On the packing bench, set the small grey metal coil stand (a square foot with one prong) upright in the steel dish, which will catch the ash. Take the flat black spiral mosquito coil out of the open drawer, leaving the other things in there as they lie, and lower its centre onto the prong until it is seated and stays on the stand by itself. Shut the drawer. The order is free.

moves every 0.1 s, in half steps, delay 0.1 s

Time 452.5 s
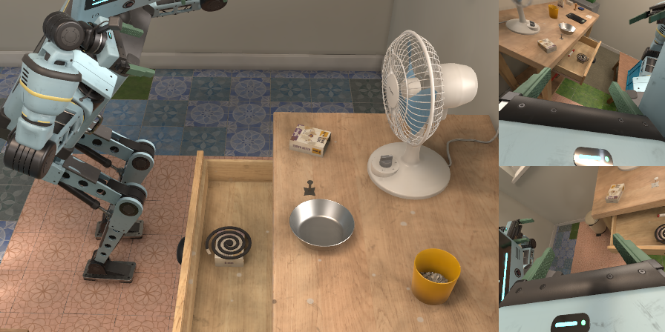C542 R438707580570555545529537411110e371745533 L467721671519537409403494477110e466763765

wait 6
R502504499
R517520494499506503500
R535538490496514506500
R551560482493522511500
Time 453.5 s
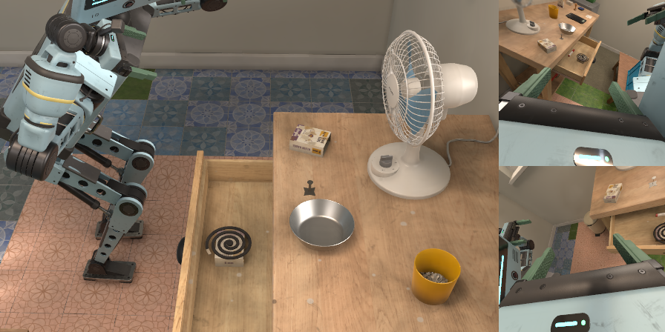C542 R440710579571556543525536410110e372746533 L467721671519537409403494477110e466763765

R561576476492526514500
R566586470492528514500
R564586466490530514500
R560584461490530514500
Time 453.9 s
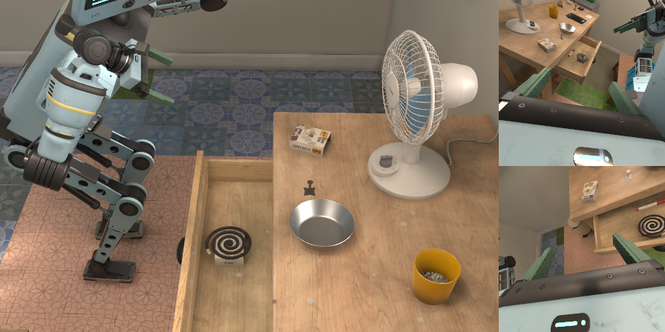C542 R453726573571565526504533406110e380753531 L467721671519537409403494477110e466763765

R557586458490530514500
R500500500500500500500
hold
hold
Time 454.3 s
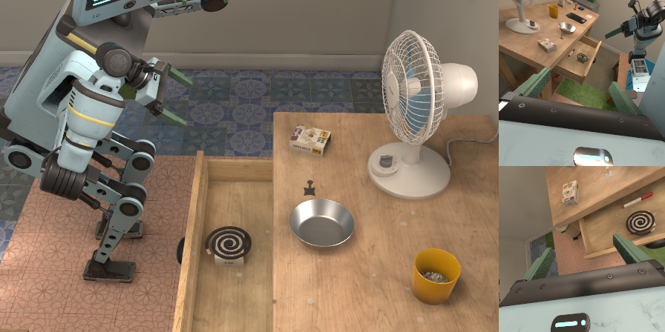C542 R459734569571569517494530405110e387760531 L467722671519538409403494477110e466763765

R501500502
hold
hold
L508498516
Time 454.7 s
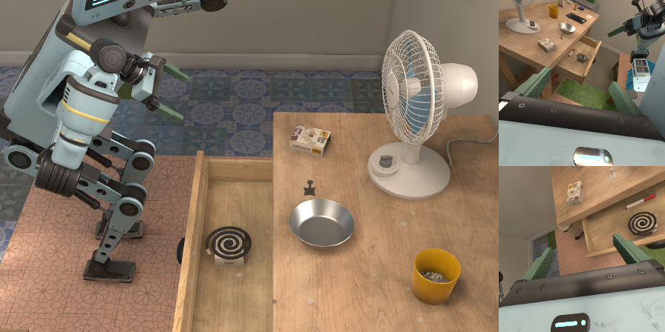C542 R458733570570569518495530405110e385758531 L467721671519537409403494477110e466763765

L527500539
L542502563
L550500578
L549500576
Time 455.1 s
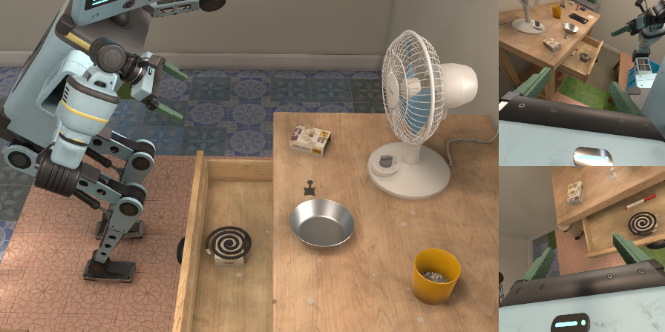C542 R458733570571569518495530405110e385758531 L473721681519537409403494477110e464765770

L544500563
L530500540
L512500517
hold
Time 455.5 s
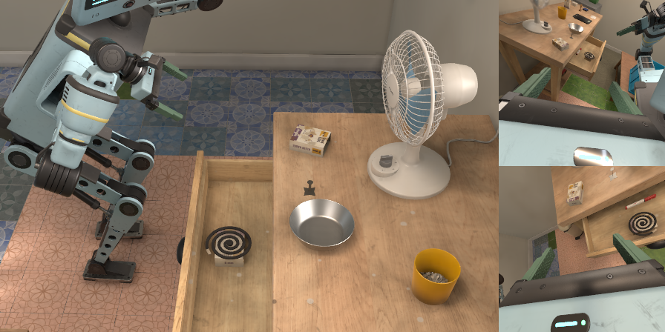C542 R458733570571568518495530405110e385757531 L481721692519537409403494478110e461768777

L500500500
hold
R497494499e498494501 L498494501
R496478499e491478499 L496478499e491474510
R496462501e483456500 L496460499499500498500e484452514
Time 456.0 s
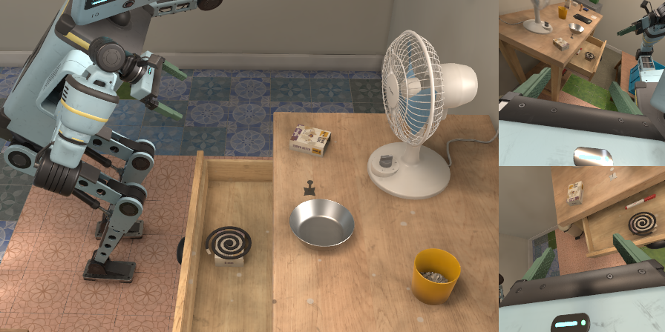C542 R458731570571569518495530405110e384755531 L481719692519538409403494477110e460766777

R498450501499500498500e475438501 L496448499e484440514
R500446500e467428502 L500446500e486440509
R503448501e472432504 L502450499e489444506
R503460501e484448502 L502462499e491456505
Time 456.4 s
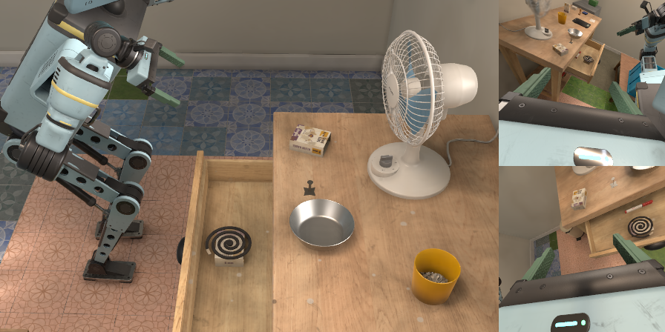C542 R457720570571568518495530405110e377741531 L480708692519537409403495477110e457753780

R503470501e492462501 L503472501e489464506
R502478499500500500500e506478498 L504480501501500502500e488472509
R502492499501500502500 L504492501e492484507
hold
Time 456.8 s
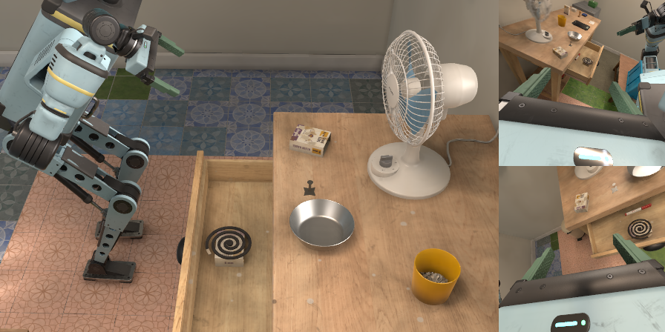C542 R458715570571568518495530405110e377735531 L481703692519537409403494478110e455748781

R502502499
R500498500
L497498499
R506508494500502500500
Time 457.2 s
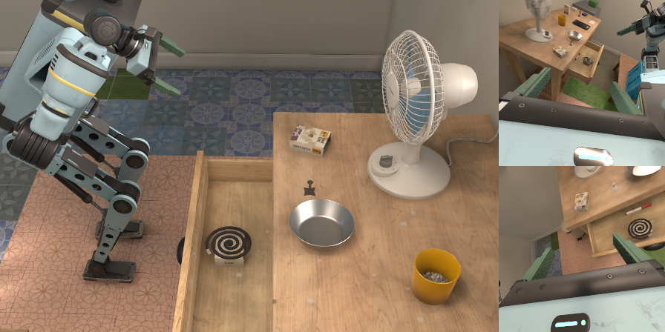C542 R458715570570569518495530405110e377735531 L481704692519538409403494478110e455747781

R520526478497508503500
R533548462496512506500
R544568446495518508500e549566499 Le500498500
R550578439495520508500
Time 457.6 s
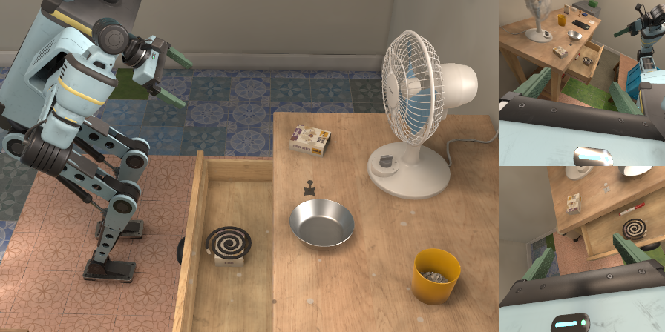C542 R463723565569571513488528405110e382741531 L481704692519538409403494478110e455747781

R551584437493522511500
R546586439491524512500
R542588440491524510500
R540592441491526510500
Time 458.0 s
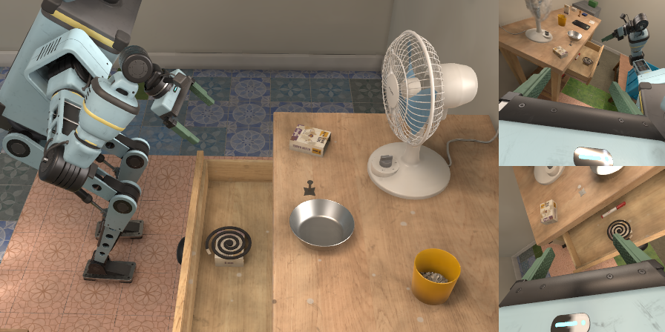C542 R473741551564577498470522407110e389754532 L481704692519538409403494477110e455747781

R536594442491526512500
R531596446491526512500
R526600448491528512500
R520602450491528512500
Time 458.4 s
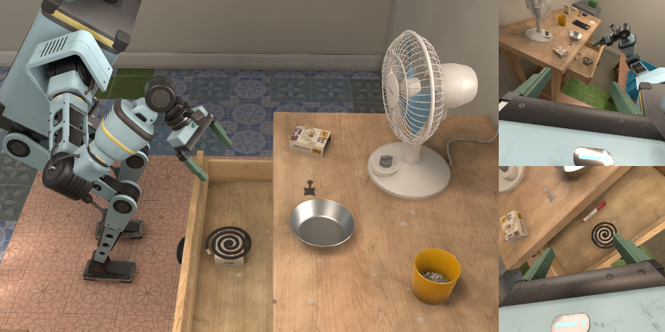C542 R480764537554582480449512415110e389764533 L481704692519538409403494477110e455747781

R513604455491528512500
R507604461491528512500e501530508
R502602470493524511500
R499590481495518508500
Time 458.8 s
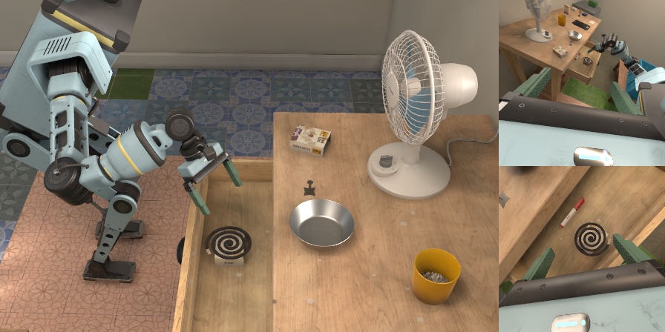C542 R482784530542584467434503425110e389768534 L481704692519538409403494477110e455747781

R498568490
R499544496
R500520500
hold
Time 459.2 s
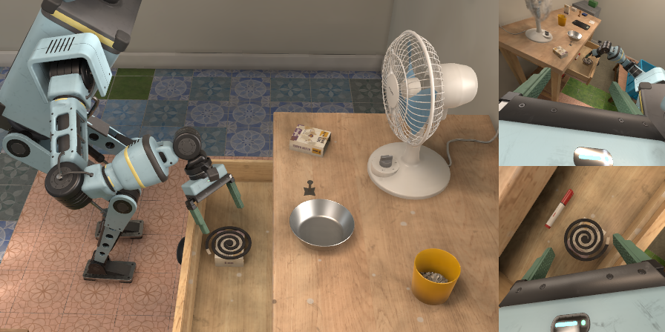C542 R482797528538585463430500429110e388773536 L481704692519538409403494478110e455747781

hold
R500498500
hold
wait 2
R509516490500502500500
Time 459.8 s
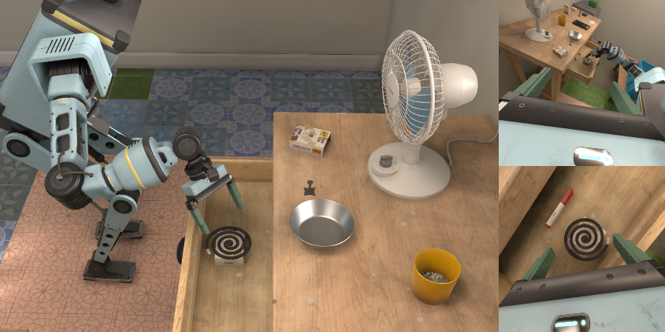C542 R482797528538585463430500428110e388773536 L481704692519538409403494478110e455747781

R517534483
R524546478500502500500
R524548478500502500500
R515544484
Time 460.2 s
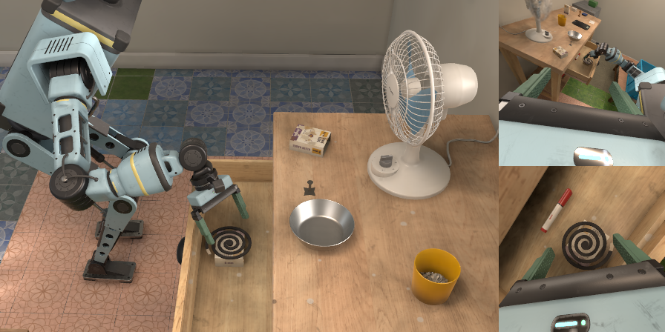C542 R486806524537585462429500430110e391777538 L481704692519538409403494477110e455747781

R508536493
R501528497
R500520500
R500510500
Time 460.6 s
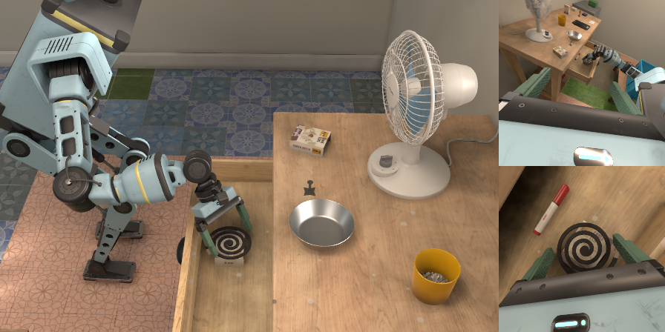C542 R487812523537585462429500430110e391779539 L481704692519538409403494477110e455747781

hold
R500500500
R500500500500500500497
hold
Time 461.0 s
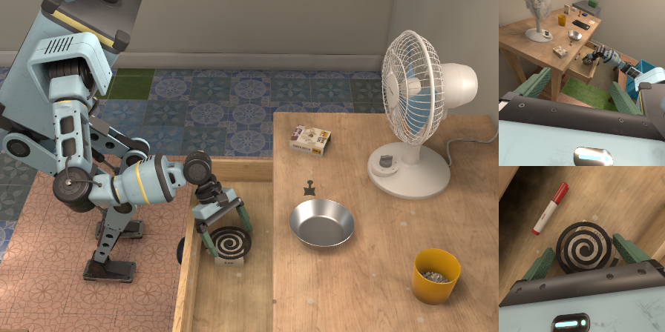C542 R487813523537585462429500430110e390779539 L481704692519538409403494477110e455747781

R500500500500500500497
hold
R500500500500500500497
hold
R500500500500500500497
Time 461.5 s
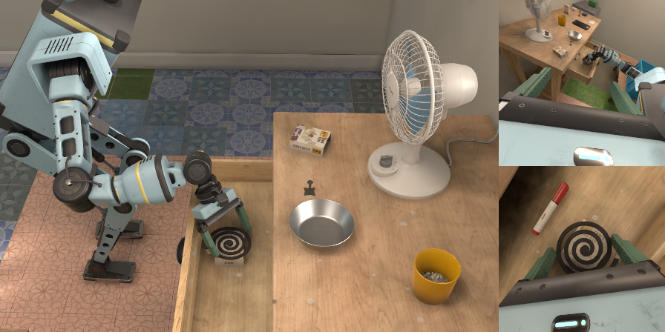C542 R487813523537585462429500430105e390779539 L481704692519538409403494478110e455747781

R500500500500500500497
hold
R500500500500500500497
hold
R500496500
R500480500
R503458501500500500497
R512434504499494498500
R520424508499490496497
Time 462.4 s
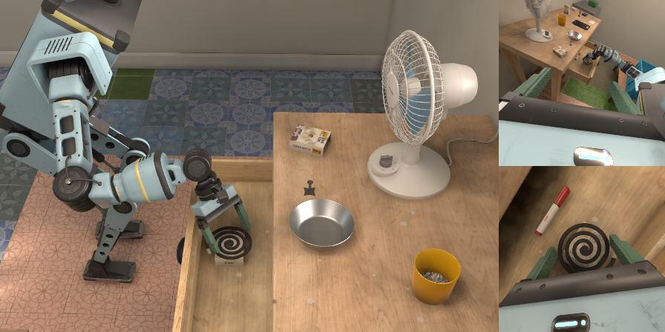C542 R487809523538585462429500430099e391778538 L481704692519538409403494478110e455747781

R515450505
R505484502501498497497
hold
R500502500500500500497
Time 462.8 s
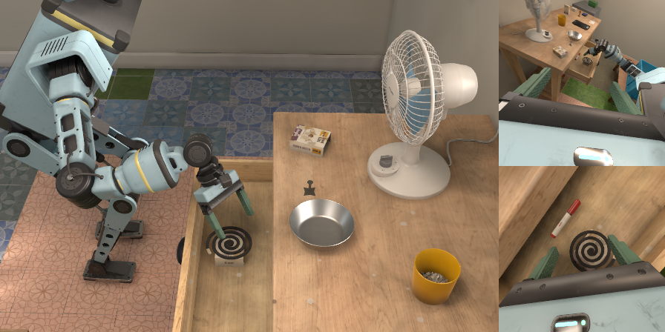C542 R490798524541584464432501426093e394774537 L481704692519538409403494478110e455747781

R500500500
R500500500500500500497
hold
R500500500500500500497
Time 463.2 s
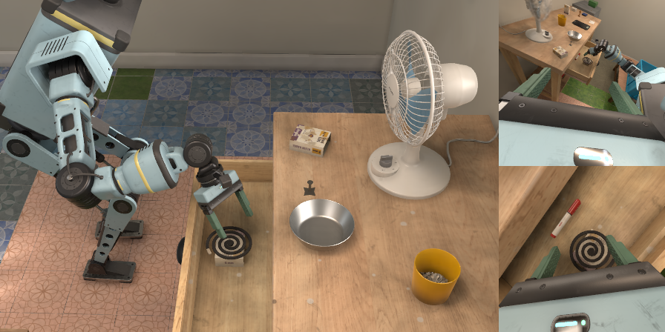C542 R490798524541584464432501426087e394774537 L481704692519538409403494478110e455747781

hold
R500500500500500500497
hold
R500500500500500500497
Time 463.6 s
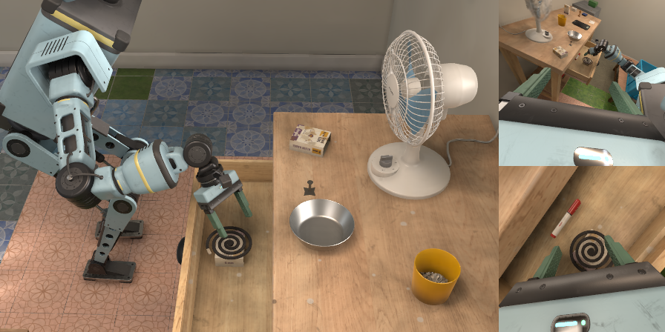C542 R490798524541584464432501426081e394774537 L481704692519538409403494478110e455747781

hold
R500500500500500500497
hold
R500500500500500500497
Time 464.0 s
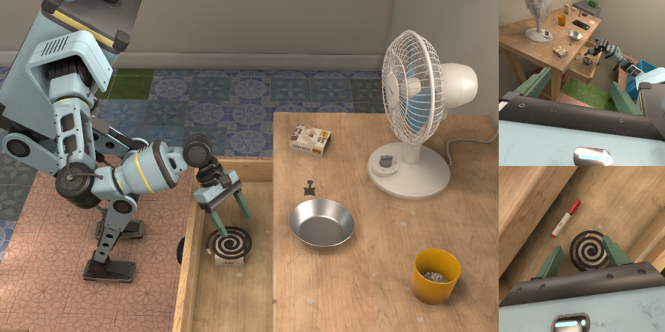C542 R490798524541584464432501426075e394774537 L481704692519538409403494478110e455747781

hold
R500500500500500500497
hold
R500500500500500500497
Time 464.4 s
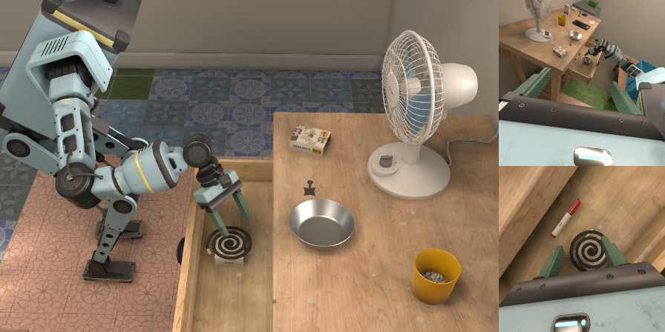C542 R490798524541584464432501426069e394774537 L481704692519538409403494478110e455747781

hold
R500500500500500500497
hold
R500500500500500500497
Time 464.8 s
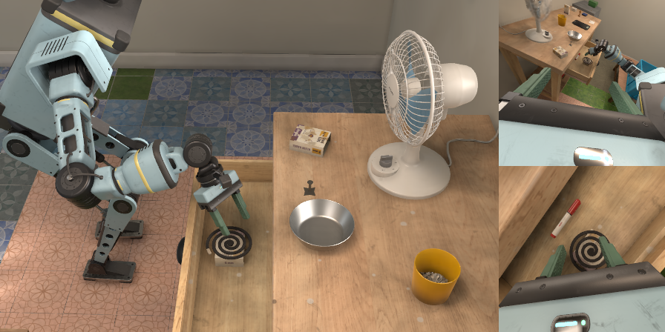C542 R490798524541584464432501426063e394774537 L481704692519538409403494478110e455747781

hold
R500500500500500500497
hold
R500500500500500500497
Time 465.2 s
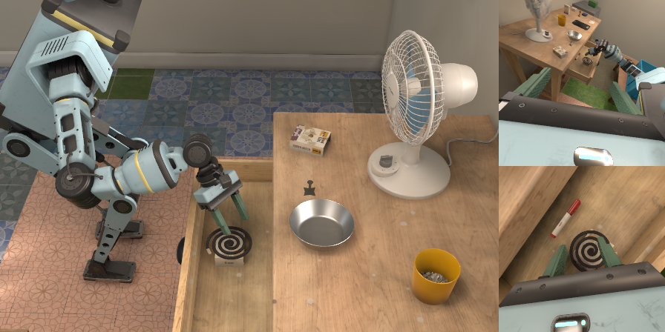C542 R490798524541584464432501426057e394774537 L481704692519538409403494478110e455747781

hold
R500500500500500500497
hold
R500500500500500500497
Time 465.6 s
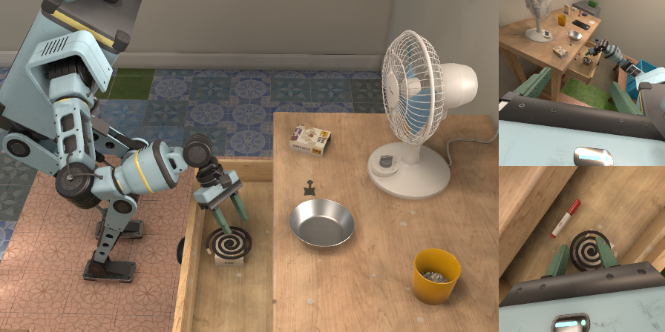C542 R490798524541584464432501426051e394774537 L481704692519538409403494478110e455747781

hold
R500500500500500500497
hold
R500500500500500500497
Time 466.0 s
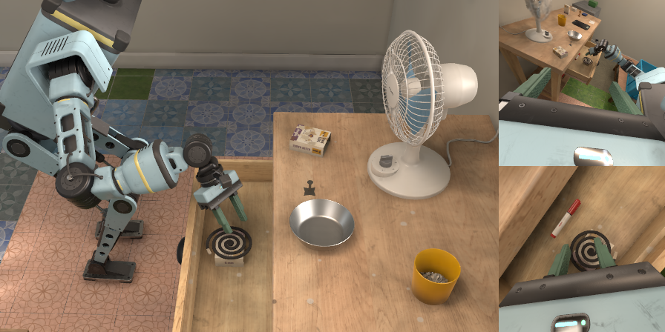C542 R490798524541584464432501426045e394774537 L481704692519538409403494478110e455747781

hold
R500500500500500500497
hold
R500500500500500500497
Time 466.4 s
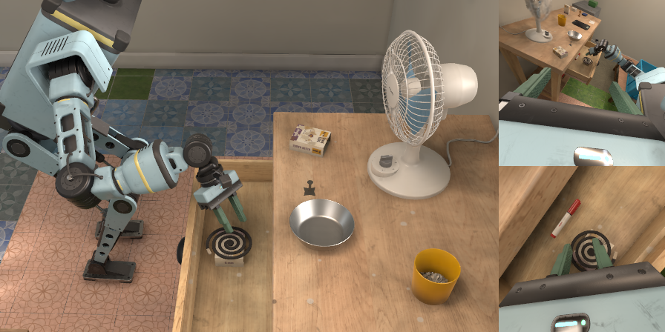C542 R490798524541584464432501426039e394774537 L481704692519538409403494478110e455747781

hold
R500500500500500500497
hold
R500500500500500500497
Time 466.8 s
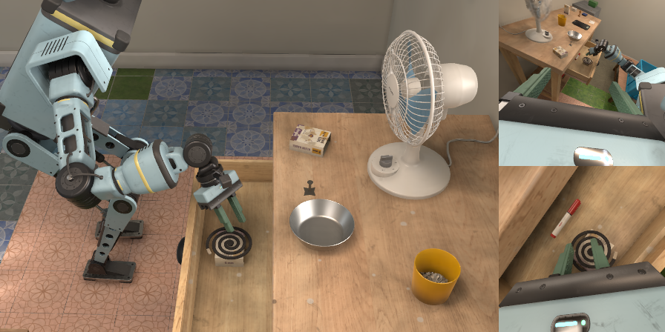C542 R490798524541584464432501426033e394774537 L481704692519538409403494478110e455747781

hold
R500500500500500500497
hold
R500500500500500500497
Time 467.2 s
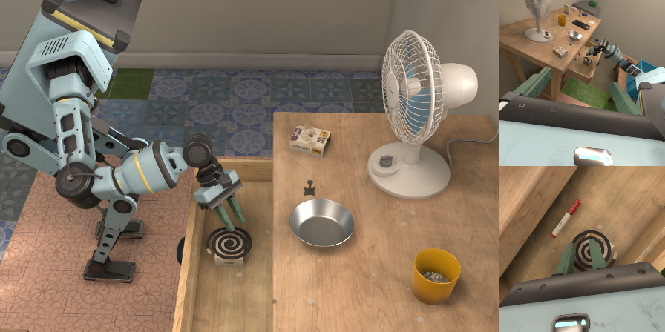C542 R490798524541584464432501426027e394774537 L481704692519538409403494478110e455747781

hold
R500500500500500500497
hold
R500500500500500500497
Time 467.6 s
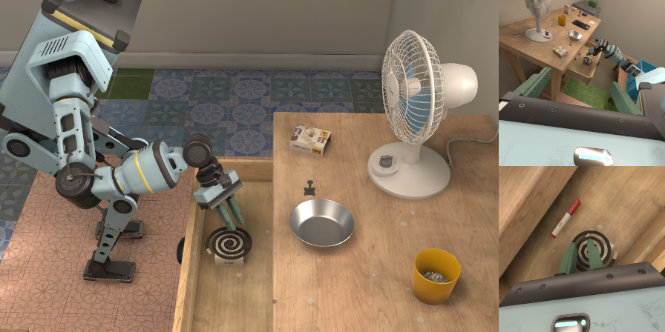C542 R490798524541584464432501426021e394774537 L481704692519538409403494478110e455747781

hold
R500500500500500500497
hold
R500500500500500500497
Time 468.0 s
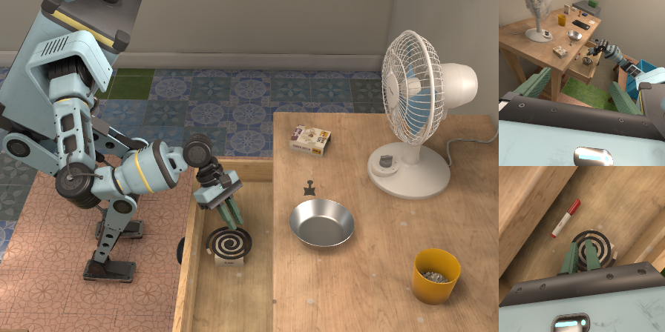C542 R490798524541584464432501426015e394774537 L481704692519538409403494478110e455747781

hold
R500500500500500500497
hold
R500500500500500500497
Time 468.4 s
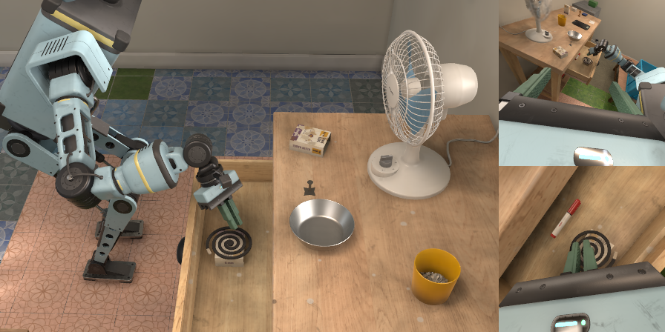C542 R490798524541584464432501426008e394774537 L481704692519538409403494478110e455747781

hold
R500500500500500500540
R500504500500496500540
R498510501501488502540
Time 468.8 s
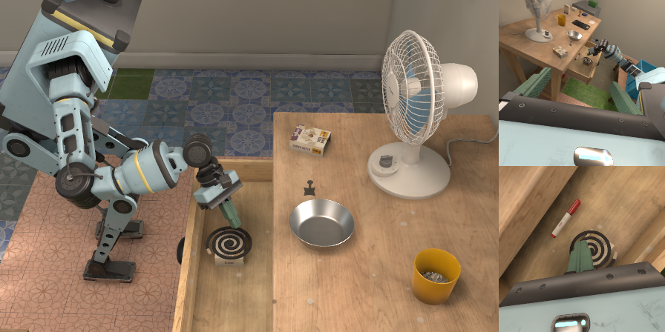C542 R490798524541584464432501426000e394774537 L481704692519538409403494478110e455747781

R497514499501484502540
R497514499501482502540
R496516499501482504540
R496514499501482504540
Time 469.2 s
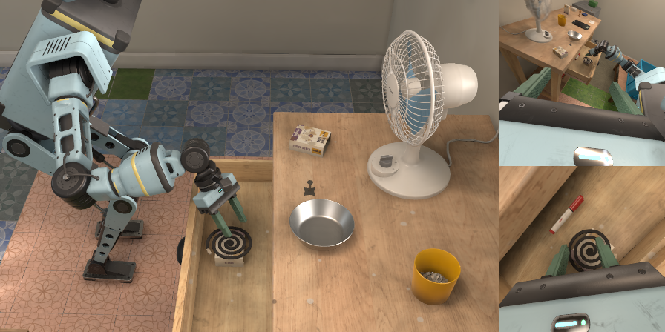C542 R489801524543584469440501420058e391774537 L481704692519538409403494478110e455747781

R497516499501482504538
R497516499501482502500
R497514499501484502500
R496512499501486502500
